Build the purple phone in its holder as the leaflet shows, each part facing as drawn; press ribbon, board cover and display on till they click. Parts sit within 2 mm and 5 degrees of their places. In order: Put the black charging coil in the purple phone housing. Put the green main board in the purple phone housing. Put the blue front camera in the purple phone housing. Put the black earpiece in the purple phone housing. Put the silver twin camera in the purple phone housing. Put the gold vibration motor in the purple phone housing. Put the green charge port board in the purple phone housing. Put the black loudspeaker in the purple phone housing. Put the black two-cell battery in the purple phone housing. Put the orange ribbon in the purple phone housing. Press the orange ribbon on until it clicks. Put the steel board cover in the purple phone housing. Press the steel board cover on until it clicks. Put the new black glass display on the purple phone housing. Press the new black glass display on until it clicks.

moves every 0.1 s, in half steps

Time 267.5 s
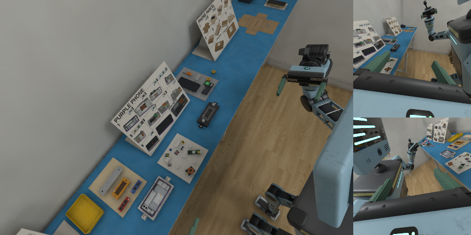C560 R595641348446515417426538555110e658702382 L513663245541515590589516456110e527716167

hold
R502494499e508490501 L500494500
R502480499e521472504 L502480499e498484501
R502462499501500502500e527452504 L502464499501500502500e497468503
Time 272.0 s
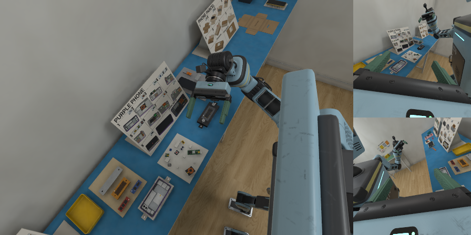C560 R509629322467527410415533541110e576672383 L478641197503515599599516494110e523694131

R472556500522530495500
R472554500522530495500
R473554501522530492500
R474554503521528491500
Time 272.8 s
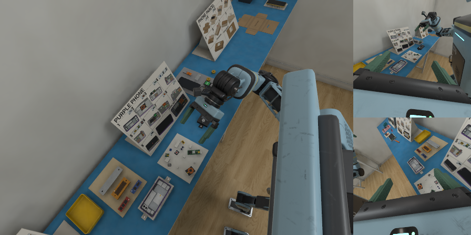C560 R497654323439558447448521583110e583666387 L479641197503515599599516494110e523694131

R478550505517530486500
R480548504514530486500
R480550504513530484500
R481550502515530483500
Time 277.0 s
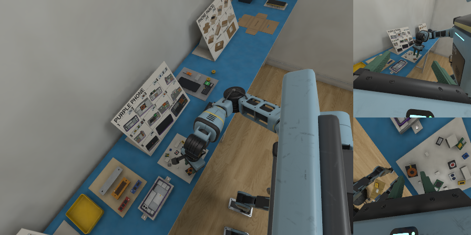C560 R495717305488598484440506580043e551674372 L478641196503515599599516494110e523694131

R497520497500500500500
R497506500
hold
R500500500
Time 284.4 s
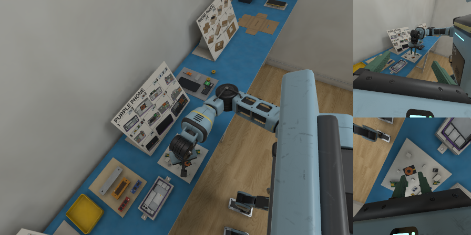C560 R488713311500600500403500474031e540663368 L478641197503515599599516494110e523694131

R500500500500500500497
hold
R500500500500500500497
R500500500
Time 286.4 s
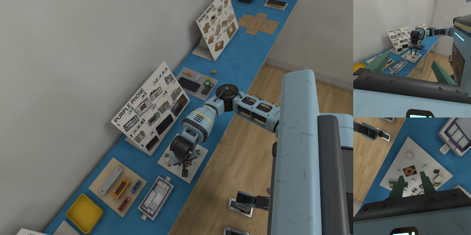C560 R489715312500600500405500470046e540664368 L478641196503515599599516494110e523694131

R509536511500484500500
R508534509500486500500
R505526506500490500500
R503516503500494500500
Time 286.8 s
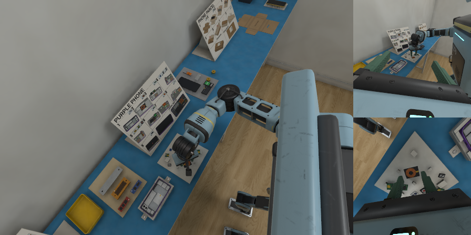C560 R490722314500600500408500461046e543666370 L479641197503515599599516494110e523694131

R501508502500496500500
hold
hold
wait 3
R500512500
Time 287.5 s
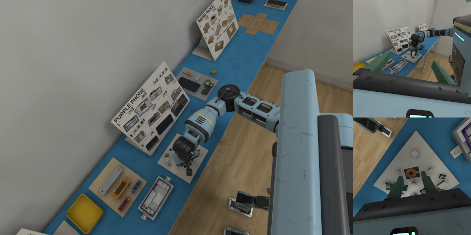C560 R490723314500600500408500460046e543667370 L479641197503515599599516494110e523694131

R500524500
R500528500
R500524500
R500514500
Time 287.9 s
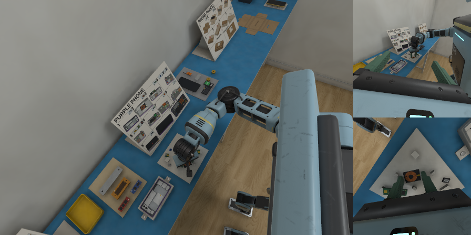C560 R490728314500600500408500460046e544669369 L478641197503515599599516494110e523694131

R500506500
hold
hold
R500504500500500500497
R500504500500500500496
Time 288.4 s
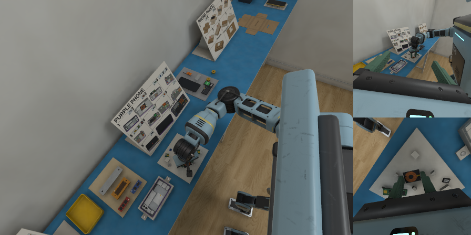C560 R490728314500600500408500460043e544669369 L479641197503515599599516494110e523694131

hold
R500504500500500500497
hold
R500504500500500500496
R500504500499500498509
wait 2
R500504500500500500500
hold
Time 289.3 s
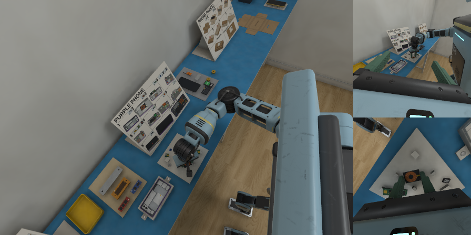C560 R490728314500600500408500460041e544669369 L479641196503515599599516494110e523694131

hold
R500488500
R500470500
R497440500500502500497
R497426497500508500500
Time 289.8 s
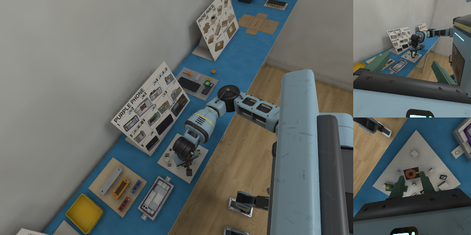C560 R490721314500600500408500461038e543667370 L478641197503515599599516494110e523694131

R491438489500520500500
R487466484500526500497
R491490489500516500500
R497498497500504500497
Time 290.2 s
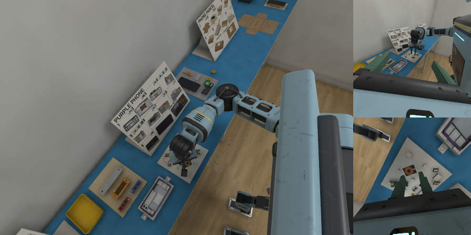C560 R488713311500600500404500473034e540663368 L478641196503515599599516494110e523694131

hold
R500500500500500500497
hold
R500500500500500500497
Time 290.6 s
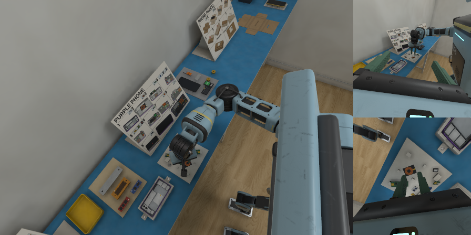C560 R488713311500600500403500474028e540663368 L479641197503515599599516494110e523694131

R500500500
R500500500500500500497
hold
R500500500500500500497
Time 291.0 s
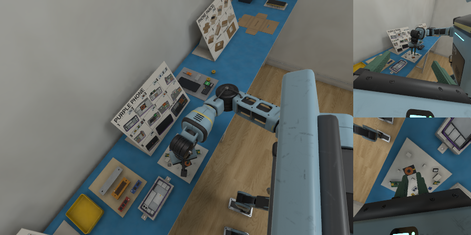C560 R488713311500600500403500474022e540663368 L479641197503515599599516494110e523694131

hold
R500500500500500500497
hold
R500500500500500500497
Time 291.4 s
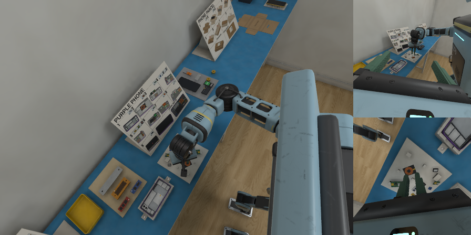C560 R488713311500600500403500474016e540663368 L479641197503515599599516494110e523694131

hold
R500500500500500500497
hold
R500500500500500500497
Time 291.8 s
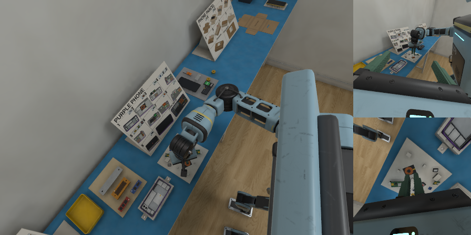C560 R488713311500600500403500474010e540663368 L479641197503515599599516494110e523694131

hold
R500500500500500500497
R501504502500498500540
R503512503500494500500
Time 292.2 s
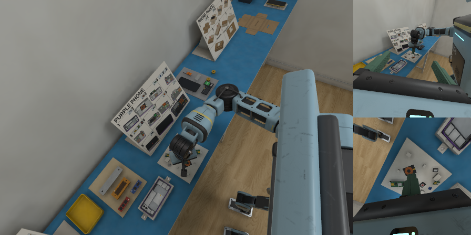C560 R488713311500600500403500474000e540663368 L479641197503515599599516494110e523694131

R505522506500490500500
R510536510500482500500
R512546511500480500500
R508550509500486500500
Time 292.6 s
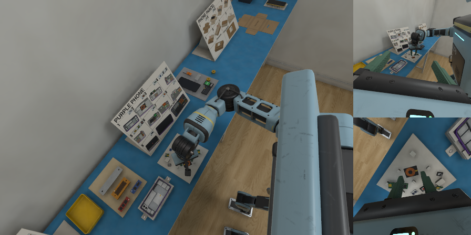C560 R490719313500600500407500464045e543666370 L478641196503515599599516494110e523694131

R504544505
R501534502
R500524500
R499516498
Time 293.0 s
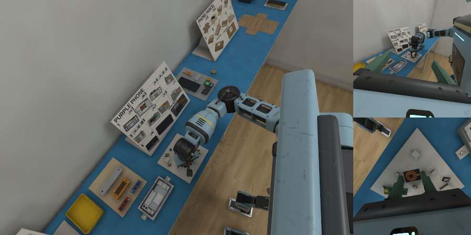C560 R490728314500600500408500460045e544669369 L478641197503515599599516494110e523694131

R500510500
hold
R500508500
hold
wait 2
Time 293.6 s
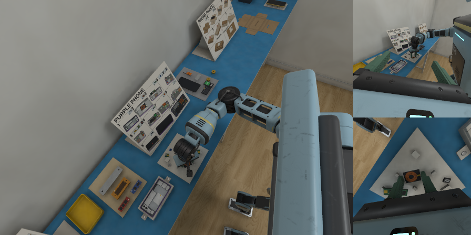C560 R490728314500600500408500460045e544670369 L479641196503515599599516494110e523694131

R500506500500500500497
R500504500
R500504500500500500497
R500502500
hold
R500502500500500500496
R500502500500500500509
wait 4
R500500500
hold
hold
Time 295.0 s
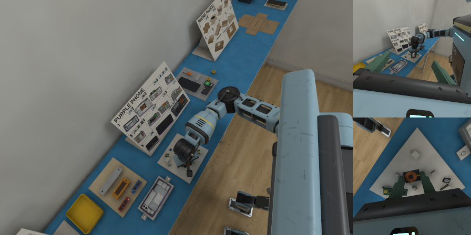C560 R490728314500600500408500460042e544670369 L479641197503515599599516494110e523694131

R500498500
hold
R500496500
R500496500500500500497
R500494500
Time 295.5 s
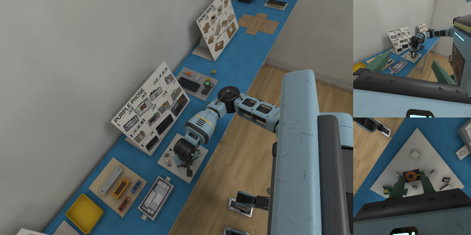C560 R490727314500600501408500460040e544669369 L479641197503515599599516494110e523694131

R500494500
R500494500500500500497
R500496500
R500498500500500500497
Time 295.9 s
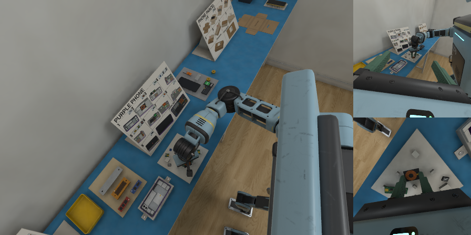C560 R490726314500600501408500460034e544669369 L479641197503515599599516494110e523694131

hold
R500500500500500500497
hold
R500500500500500500497
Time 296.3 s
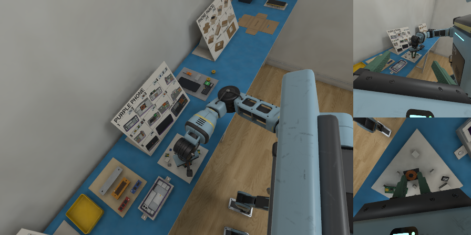C560 R490726314500600501408500460028e544669369 L479641197503515599599516494110e523694131

hold
R500500500500500500497
hold
R500502500500500500497
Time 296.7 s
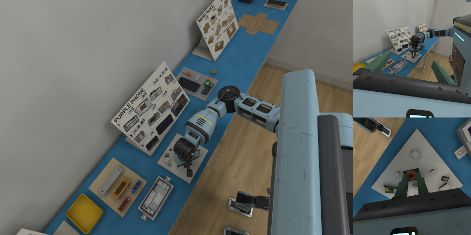C560 R490726314500600501408500460022e544669369 L479641197503515599599516494110e523694131

hold
R500500500500500500526
hold
hold
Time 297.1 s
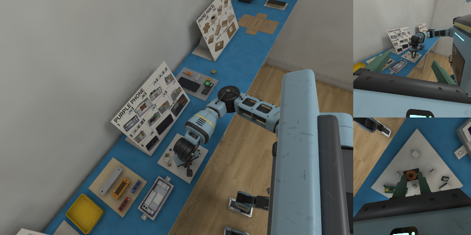C560 R490726314500600501408500460036e544669369 L479641197503515599599516494110e523694131

hold
hold
hold
R500506500
R500510500
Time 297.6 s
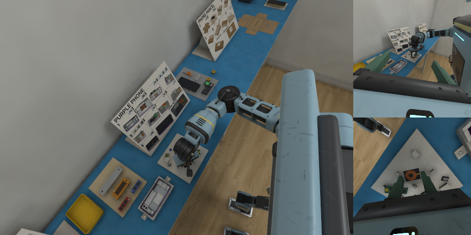C560 R490726314500600501408500460045e544669369 L479641197503515599599516494110e523694131

R500510500
R500508500
hold
hold
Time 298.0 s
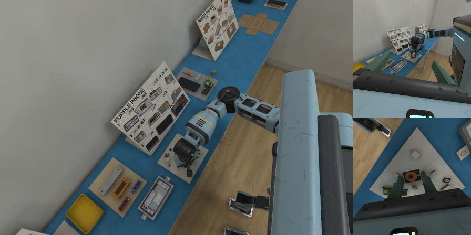C560 R490728314500600501408500460045e544670369 L479641196503515599599516494110e523694131

R500502500
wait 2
R500502500498500501497
R500502500498500501496
hold
R500502500500500500497
hold
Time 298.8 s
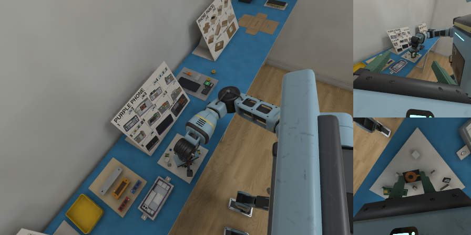C560 R490728314500600500408500460041e544670369 L479641196503515599599516494110e523694131

hold
R499502498500500500496
R499502498500500500508
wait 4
R500500500
R500498500
R500496500
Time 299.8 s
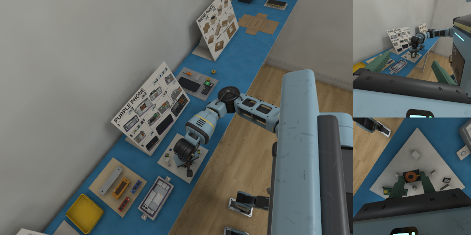C560 R490728314500600500408500460041e544670369 L478641197503515599599516494110e523694131

R500490500
R500480500
R500466500
R497442497500504500500
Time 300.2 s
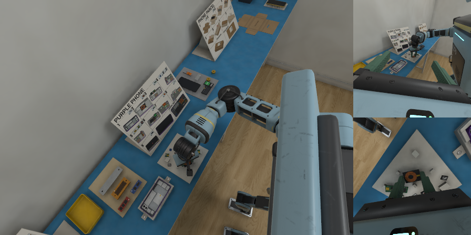C560 R490723314500600500408500460041e544668370 L478641197503515599599516494110e523694131

R495428494500510500500
R490446488500520500500
R485474481499532498500
R482492478499538498500
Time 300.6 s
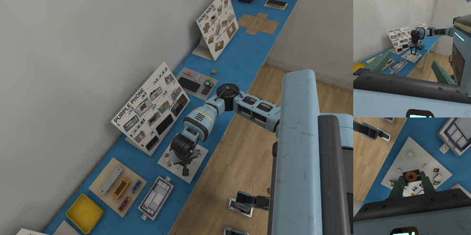C560 R488713311500600500403500475041e540664368 L479641196503515599599516494110e523694131

R481496479500536500500
R481498479500536500500
R482498478500538500500
R482498478500538500500
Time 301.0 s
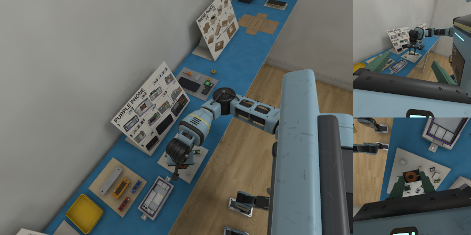C560 R484712307500600500400500502041e536665364 L479641197503515599599516494110e523694131

R482496478500536500500
R482498478500536500500
R481498479500538500500
R481498479500538500500
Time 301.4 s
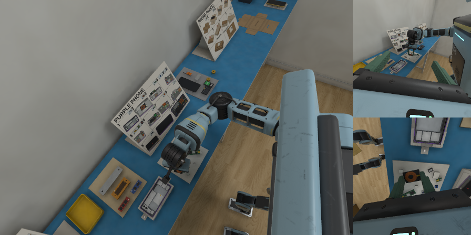C560 R481711303500600500404500527041e532666359 L479641197503515599599516494110e523694131

R482498478500536500500
R484498480500536500500
R484498480500536500500
R482498478500538500500
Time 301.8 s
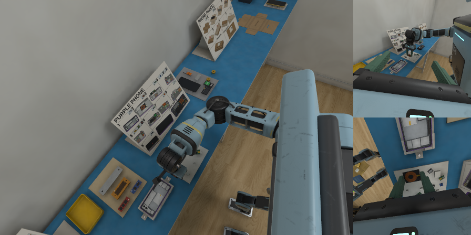C560 R477711298500600500417500555041e528666354 L479641197503515599599516494110e523694131

R482500478500538500500
R481500479500536500500
R482500481500534500500
R490500488501522502500
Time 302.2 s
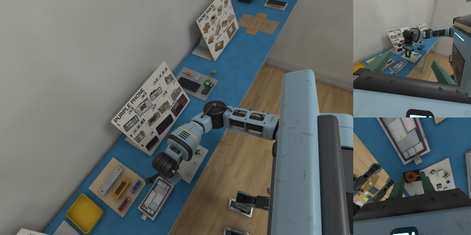C560 R473711293500600500435500576041e525667349 L478641197503515599599516494110e523694131

hold
hold
hold
R492500491499514498500
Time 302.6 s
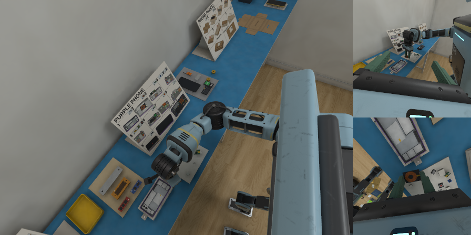C560 R472711293499600500438500578041e525667348 L479641197503515599599516494110e523694131

R485500481499530498500
R481500477500538500500
R481500479501538502500
R482502481500536500500
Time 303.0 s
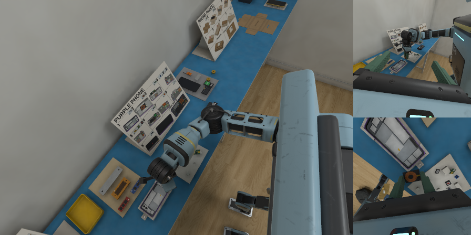C560 R469711288500600500459500591041e522667343 L478641196503515599599516494110e523694131

R482502478498538501500
R482502478498538501500
R482502478500538500500
R481502479500536500500
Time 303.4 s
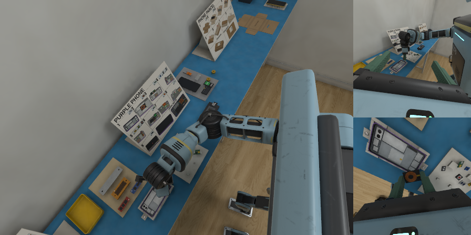C560 R465711284500600499486501599041e520668337 L479641197503515599599516494110e523694131

R481502479500536500500
R482502478500538500500
R482504478501538502500
R482504478501536502500
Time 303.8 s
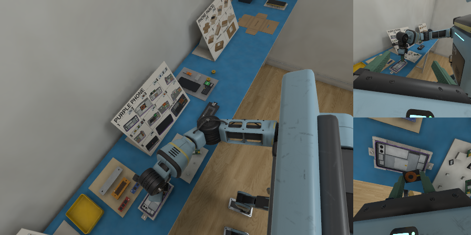C560 R462712280499600500511500599041e518668331 L478641197503515599599516494110e523694131

R482502478500536500500
R481502479500538500500
R481504479500536500500
R484516480498534501500
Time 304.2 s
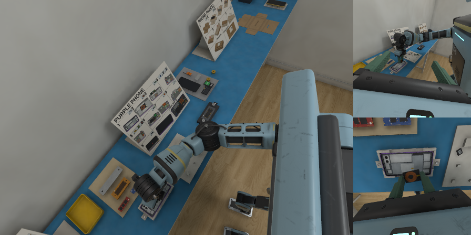C560 R458712275499600500538500593041e516668324 L479641197503515599599516494110e523694131

R486528483498532501500
R491542489500520500500
R495548497
R499538498
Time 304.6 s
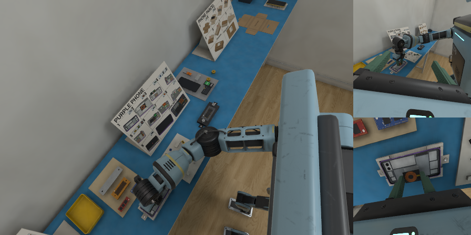C560 R455721272499600500554500584041e516671320 L478641196503515599599516494110e523694131

R500518500
R500508500
hold
hold
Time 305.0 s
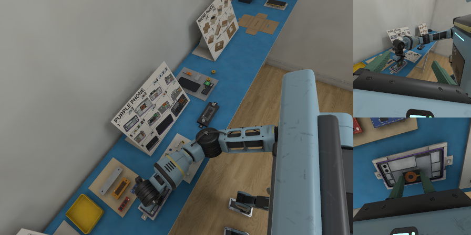C560 R455723272499600500554501584041e516672319 L478641197503515599599516494110e523694131

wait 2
R500504500
R498510501
R500510500
R500506500
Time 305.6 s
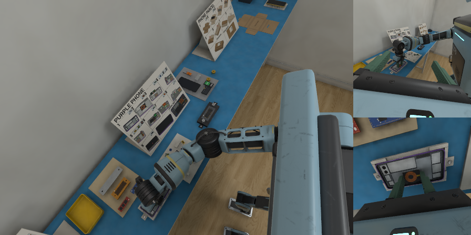C560 R455725272499600500554500584041e516672319 L478641197503515599599516494110e523694131

R500504500
hold
hold
R500500500500502500510
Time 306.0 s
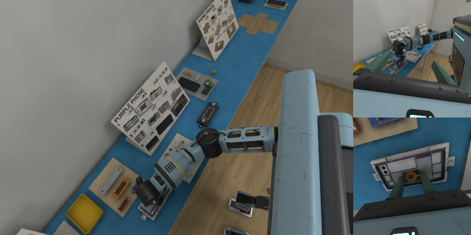C560 R455725272499600500554500584041e517672319 L479641197503515599599516494110e523694131

R500500500500502500504
hold
R500496500
R500494500
